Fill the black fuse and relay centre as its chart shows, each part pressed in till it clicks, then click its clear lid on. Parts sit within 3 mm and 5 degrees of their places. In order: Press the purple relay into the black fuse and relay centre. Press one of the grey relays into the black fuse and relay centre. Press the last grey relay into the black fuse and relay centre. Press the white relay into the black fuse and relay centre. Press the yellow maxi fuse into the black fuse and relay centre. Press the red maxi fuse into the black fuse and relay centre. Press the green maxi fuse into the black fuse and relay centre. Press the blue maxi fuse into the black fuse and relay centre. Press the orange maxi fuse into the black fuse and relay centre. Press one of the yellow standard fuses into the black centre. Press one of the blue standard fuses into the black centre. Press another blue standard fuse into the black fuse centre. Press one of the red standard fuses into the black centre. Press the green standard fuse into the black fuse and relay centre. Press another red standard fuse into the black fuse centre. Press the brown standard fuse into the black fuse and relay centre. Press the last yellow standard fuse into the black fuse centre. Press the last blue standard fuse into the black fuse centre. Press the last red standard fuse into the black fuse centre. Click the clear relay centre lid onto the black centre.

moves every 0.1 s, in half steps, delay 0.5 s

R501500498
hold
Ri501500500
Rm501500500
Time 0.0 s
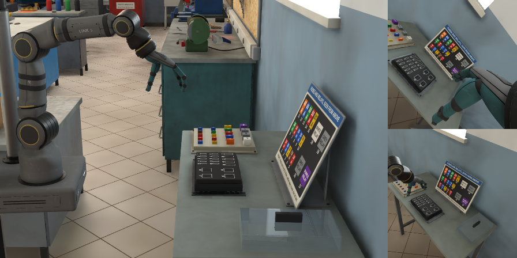C518 R479593619500600500600500509081t513490603i520589604m505590605e380565633

Ri502500500m502500500
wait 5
B503502499
B511506498
B521513496
R507502504 B532520494
B541525492
B549529491
B554532490
B556534489
B557534488
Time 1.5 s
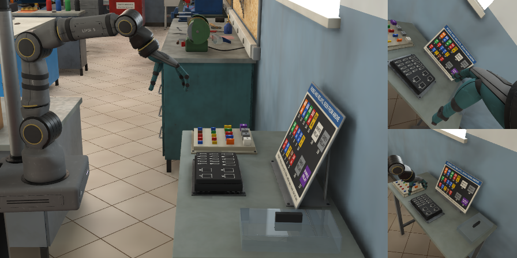C518 R483593621500600500600500508081t513490603i520589604m505590605e384565635

B555533489
B552531490
B545527491
B537522493
B527517495
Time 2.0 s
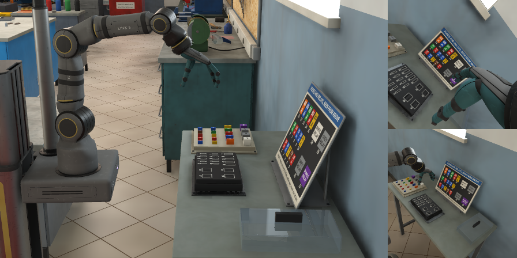C518 R507593635500600500600500505081t513490603i520589604m505590605e408565652

B517510497
hold
hold
hold
hold
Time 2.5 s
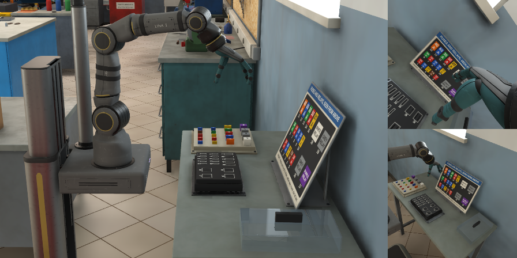C518 R531593647500600500600500502081t513490603i520589604m505590605e432565668

hold
hold
R503506513500484500500t500501500i500497501m500499500
R505516530500470500500t500506501i500491501m500493500
R507528553500458500500t500511501i500486501m500488500
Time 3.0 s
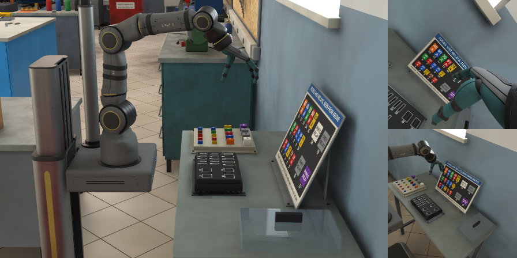C518 R535593649500600500600500501081t513490603i520589604m505590605e437565670

R510536570500456500500t500515501i500488500m500488500
R512546589500456500500t500513500i500490500m500488500
R514552601500456500500t500512500i500489500m500488500
R515556608502456501500t500505500i500495500m500489500
R514556610502456501500t500506500i500496500m500495500
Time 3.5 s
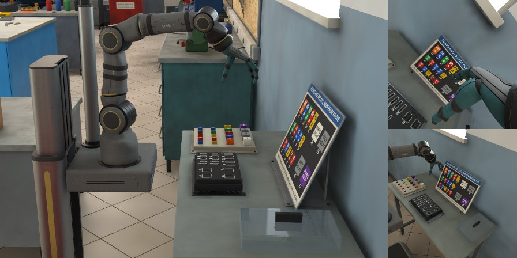C518 R535594651500600500600500509081t513491604i520586605m505588605e437565670

R514556610502456501500t500501500m500499500
R514556610500456500500t500511499i500494499m500496499
R515556608500456500500t500501500i500498500m500498500
R515556608500456500500t500507499i500496499m500495499
R515556608503456499500t500498500i500501500m500500501
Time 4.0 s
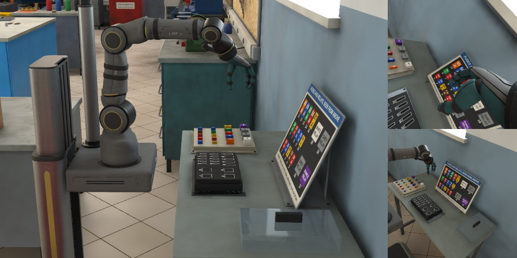C518 R538604670500600500591500541046t513509605i520568606m505569605e438565670

R514556610503456499500m500501500
R514554610503456499500
R514556610500456500500
R514556610500456500500
R514556610500454500500
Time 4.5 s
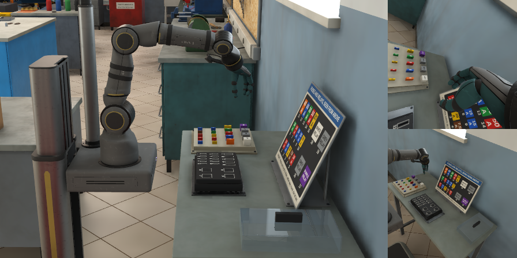C518 R541616695500600499572501569037t513515604i520564605m505564605e446565671

R515556608503456499500
R515556608503456499500
R515556608503456499500
R513556609501456498500
R514558607501464498500
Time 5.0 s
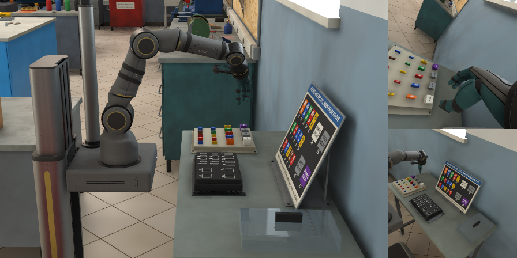C518 R545630722500600499542501591039t513514604i520565605m505565605e464571675

R512562602501472498500
R510564588
R510564570
R507556544
R505544522
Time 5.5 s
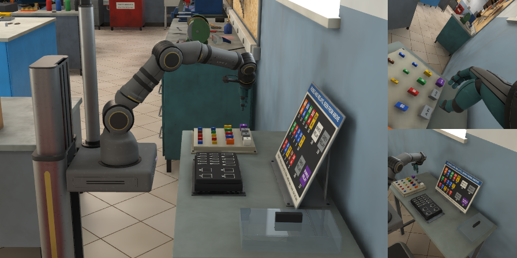C518 R548641744499600500512500599039t513514604i520565605m505565605e479582682

R502526505
hold
hold
hold
hold
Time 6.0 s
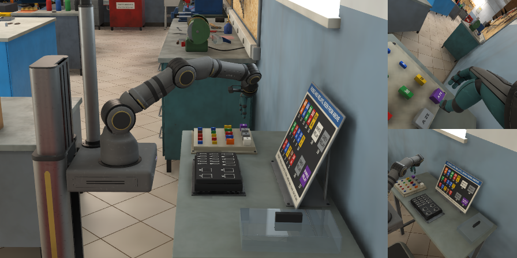C518 R550655762500600500500500600039t513514604i520565605m505565605e488598694

hold
hold
R499498497
R500496496
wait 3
R500516500500498500500
R501532503
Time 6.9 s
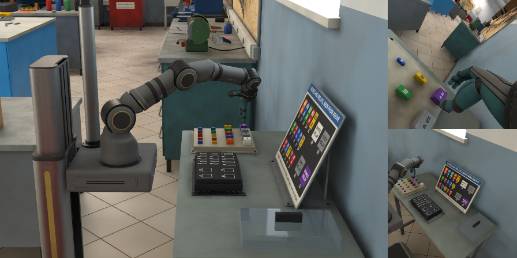C518 R550659763500600500500500600039t513514604i520565605m505565605e489599694

R501544503
R500542500
R499528497
hold
R501502498
hold
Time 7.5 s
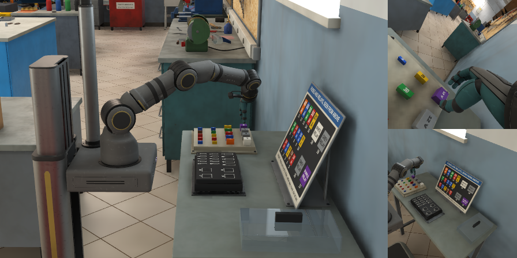C518 R550661763500600500499500600039t513514604i520565605m505565605e489600694

hold
R501500498t500503500i500498500m500498500
R501502498501500503500t500505500i500496500m500495500
Ri500496500
Rt500504500i500496500m500495500
Rt500504500i500496500m500495500
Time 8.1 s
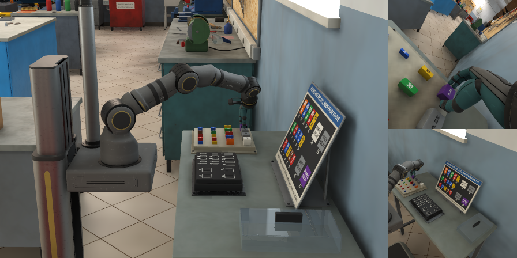C518 R550667763500600500499500600039t513514604i520565605m505565605e490602694

R498496499i500496500m500495500
R498482499t500503500i500496500m500495500
R498464495t500501500i500501500m500499500
R495444475t500506499i500499500m500498499
R487434449t501511497i500497499m500497498
R478444415t501512497i499495499m500495498
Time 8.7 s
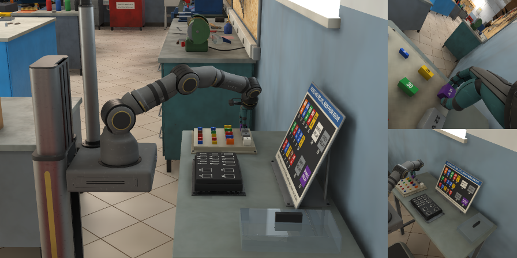C518 R550667763499600500499500600028t513519604i520559605m505559605e491603694

R468462390t501512497i499493499m500493498
R462482374
R460494369
R461498367
R461500367
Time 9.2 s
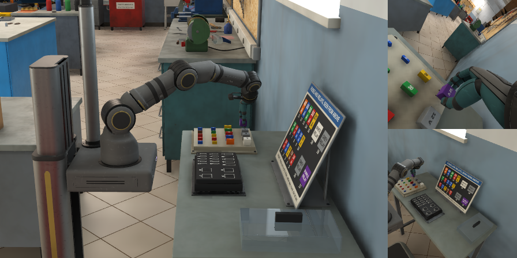C518 R549658759499600500499500600024t513521604i520558605m505558605e487594689

R463500368
R463500368
R462500369e450468471
R460500369
R461498367
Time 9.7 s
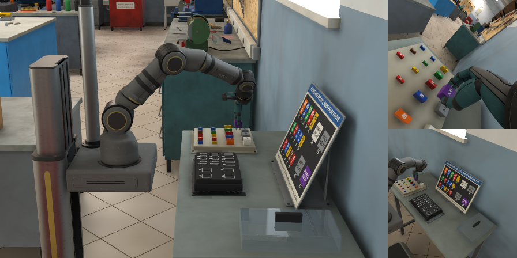C518 R542655734500600501499499600024t513521604i520557606m506557605e479581676

R463498368
R463500368
R462500369
R463500368
R463500368
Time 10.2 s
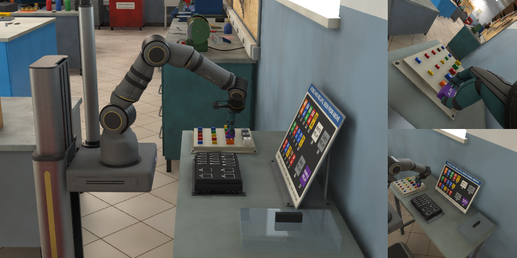C518 R533655706500600501499499600024t513521604i520557606m506557605e468573667

R463500368
R463500368
R463500368
R464500370
R466504380
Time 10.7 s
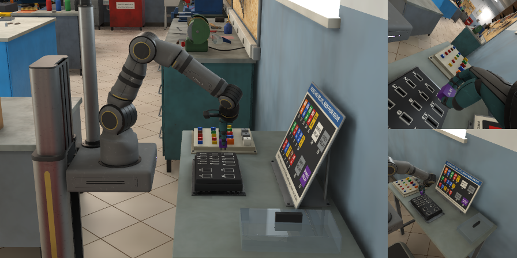C518 R525655677500600501499499600024t513521604i520557606m506557605e461570661

R470508394
R477516421
R485520450
R494516477498500499500
hold
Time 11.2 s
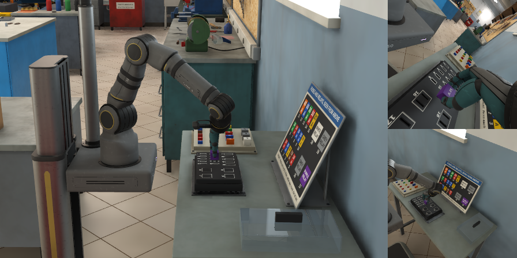C518 R516655649500600501499499600024t513521604i520557606m506557605e459571655

hold
hold
hold
hold
R502500501
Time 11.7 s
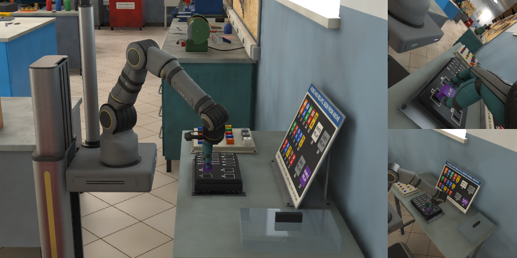C518 R511658633499600501499499600024t513521604i520557606m506557605e461574649

R501502503
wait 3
R500500500502498505500
R500500500502496510500
R500506500
R500510500
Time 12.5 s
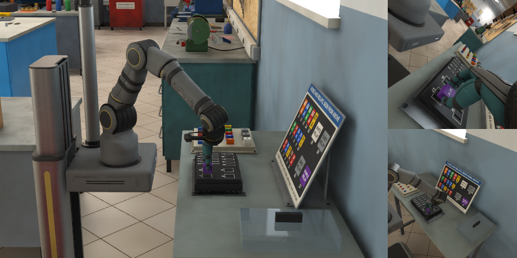C518 R511658633500600500499500600024t513521604i520557606m506557605e461574649

R502512501
R502510501
hold
hold
hold
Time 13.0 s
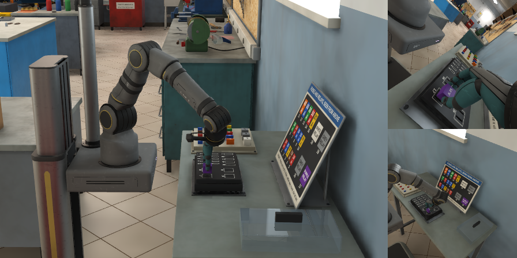C518 R511659633496600501497499600024t513521604i520557606m506557605e462575648

R501504498t500518495i499491497m499490496
R501506498t501525492i499487496m499487495
R500512500t502525491
R500518500t502526491i499487496m500487495
R500522500
R500522500
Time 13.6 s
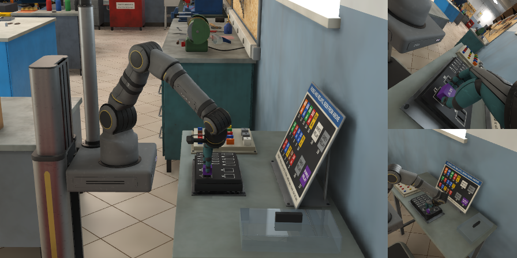C518 R511660633496600501497499600023t513521604i520557606m506557605e463575647

R500520500
hold
hold
R503506499t501520494i498491498m499490497
R503502499t500507498i499497499m500497499
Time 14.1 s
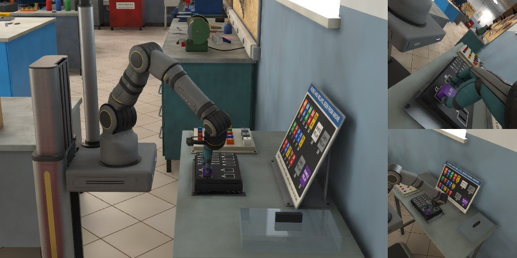C518 R511662633496600501497499600022t513522604i520556605m506556605e464576647

R503500499t500499500i500501500m500501500
Rt500499500m500501500
R500494500t500498500i500502500m500502500
R502486501t500498500i500502500m500502500
R504470509t500495500i500505500m500505500
R509458522i500504500
R521462553t500498500
R531474585t500498500i500502500m499502500
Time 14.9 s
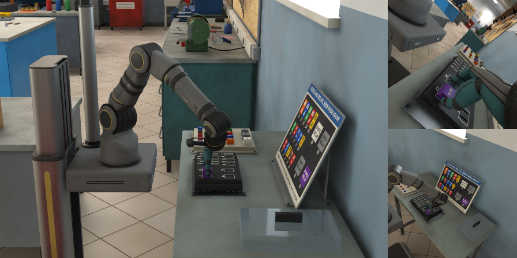C518 R511662633495600501497499600026t513519604i520558605m506558605e464576647

R542488608501500498500i500502500m499502500
R546496619
R547498622
R546500623501502498500
R544500622
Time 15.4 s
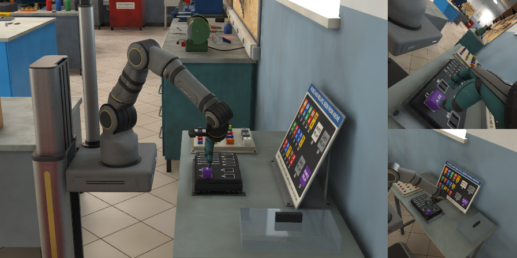C518 R513656638496600501497499600035t513515604i520563605m506563605e462574650

R545500621
R545500621
R547500622501500498500
R547500622
R547498622
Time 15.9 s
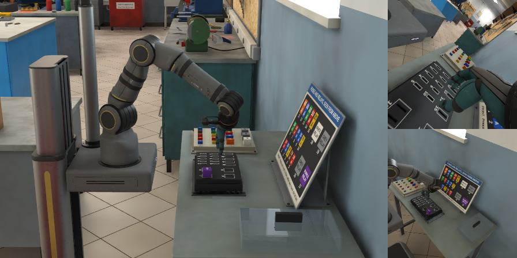C518 R523655664496600501498499600038t513514604i520565605m505565605e463572657

R547498622
R547500622499502497500
R547500622
R545502621
R545506621502500496500
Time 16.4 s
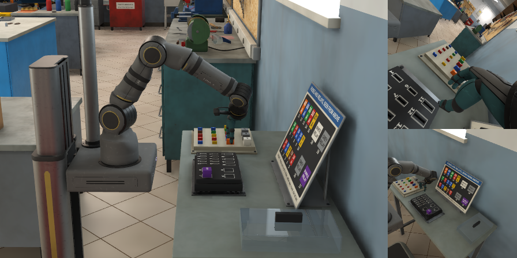C518 R534655691497600500498500600038t513514604i520565605m505565605e468574662

R545514616
R538534595
R528552570499502497500
R517558538
R508550515
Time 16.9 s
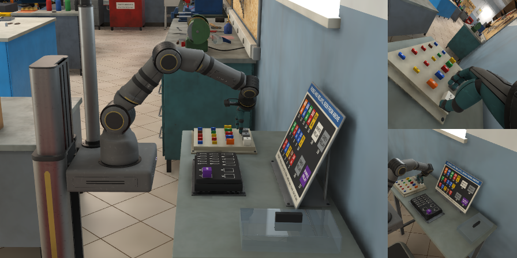C518 R544655718497600500499500600038t513514604i520565605m505565605e478580670

R503532499
R499514497501500498500
R499504497501500498500
hold
Rm501502501
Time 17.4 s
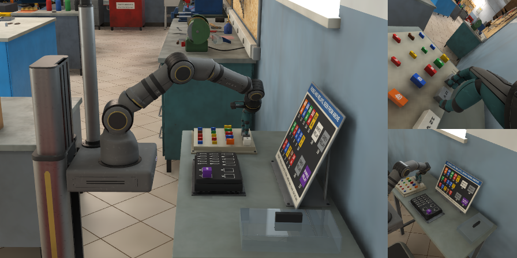C518 R551664736499600499499501600038t513514604i520565605m505565605e487590679

hold
hold
R500502500t500505500i500495500m500496500
R498504499m500495500
Ri500495500m500495500
Rt500504500i500495500m500495500
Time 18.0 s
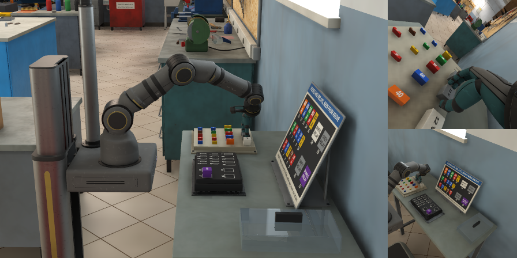C518 R551667736500600500499500600038t513514604i520565605m505564605e488592679

Rt500504500i500495500m500495500
R501496498i500495500m500495500
R501482498t500501500i499500500m500499500
R500464496t500506499i499498500m500498499
R491444478t500511498i499497499m499496498
R480436454t501513496i499495498m499494497
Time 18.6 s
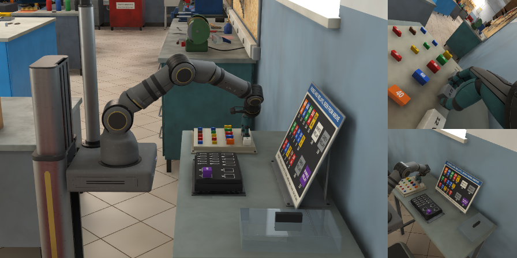C518 R550668736500600500499500600028t513518604i520559605m506559605e488592679

R468446421t501512497i499494498
R457464398t501513497i500493499m500493498
R451482384i500493499
R447492378
R447498378
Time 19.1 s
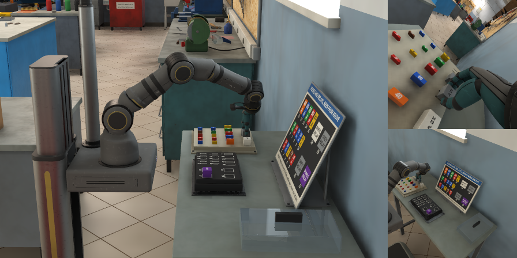C518 R550663735500600500499500600025t513520605i520557606m506557606e486589678

R446500375
R448500376
R446500375
R447500378
R447500378
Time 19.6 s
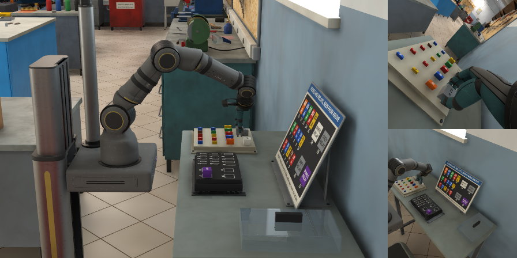C518 R541655714500600500500500600024t513520604i520556606m505556605e475578668

R448500376
R448500376
R448500376
R449502378
R452504386
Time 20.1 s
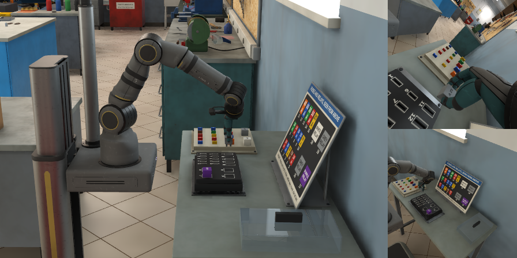C518 R529655687500600500500500600023t513520604i520556606m505556605e463571662

R457508398
R468516426
R481520453
R491516478
hold
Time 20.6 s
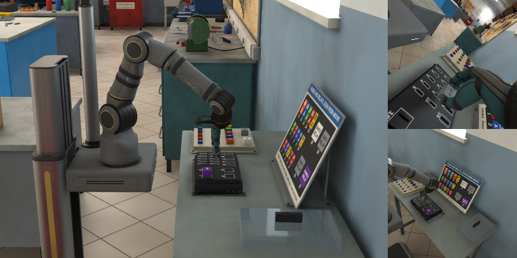C518 R518655661500600500500500600023t513520604i520556606m505556605e457570658

hold
hold
R502502501500498504500
R502506501499498506500
R502510501
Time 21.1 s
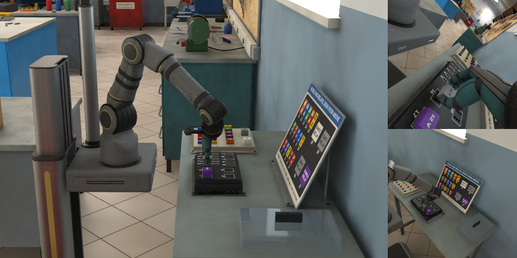C518 R511658645500600500499500600023t513520604i520556606m505556605e457571654

R502512501
R501512498
R501510498
hold
hold
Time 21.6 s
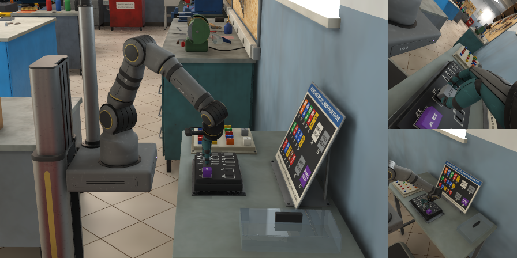C518 R511659645497600500499500600023t513520604i520556606m505556605e458571653

hold
R501504498t501520494i498490497m499490496
R501508498t502526491i498486496m499487495
R501514498t502527490i498486495m499486494
R500518500
R500522500
R500522500
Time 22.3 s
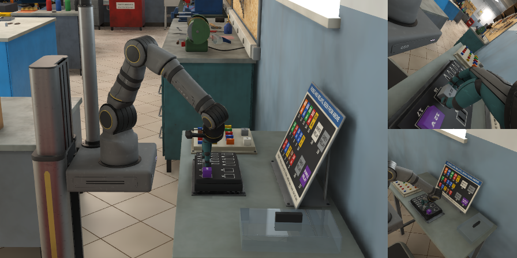C518 R511661645497600500498500600023t513520604i520556606m505556605e459572652

R501520498
hold
hold
R501508498t502521494i499490497m500490497
R501502498t500507498i500497499m500497499
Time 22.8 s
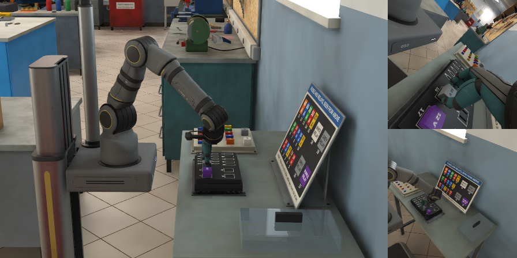C518 R511662645497600500498500600022t513521604i520555605m505555605e460572652

Rt500499500i500501500m500501500
R501500498t500499500i500501500
R501494498t500498500i500501500m500501500
R502486501t500498500i500502500m500502500
R504470509t500495500i500505500m500505500
R509458522t500496500i500506500m500505500
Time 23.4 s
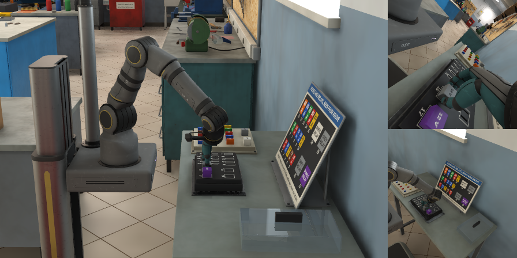C518 R511663645497600500498500600024t513520604i520556605m505556605e460572652

R521460553t500498500i500504500
R531472585t500499500i500503500m500503500
R541486610501500498500t500499500m501503500
R545494621
R546498623
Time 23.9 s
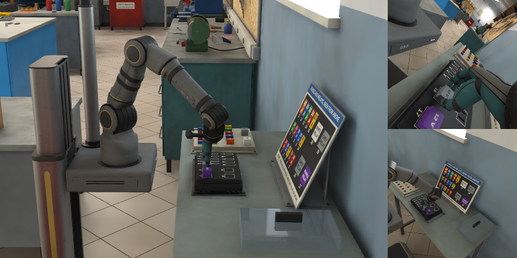C518 R511660646497600500499500600032t513516604i520561605m505560605e459572653

R548500624
R548500624
R548500624
R546500623
R546500623
